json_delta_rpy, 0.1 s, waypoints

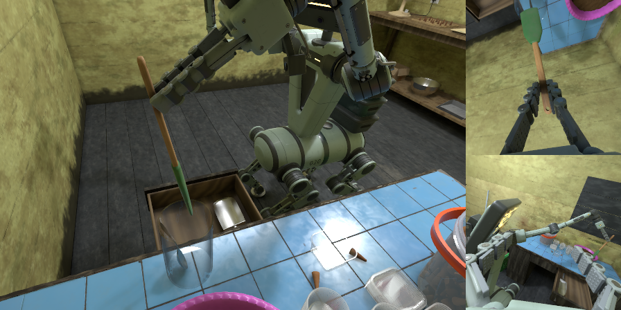R 371 -67 603, -32 94 -7, 94 33 5, 116. L 749 534 529, 76 -9 -64, 11 99 0, 16. Camera 790 845 673, -32 -72 -62, -93 36 5

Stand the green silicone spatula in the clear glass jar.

{"right": {"position": {"x": 0.0, "y": -0.2, "z": 0.0}}, "left": {"position": {"x": 3.3, "y": 6.0, "z": -0.8}, "rotation": {"roll": 0.0, "pitch": -0.7, "yaw": 1.1}, "grip": 0.01}}
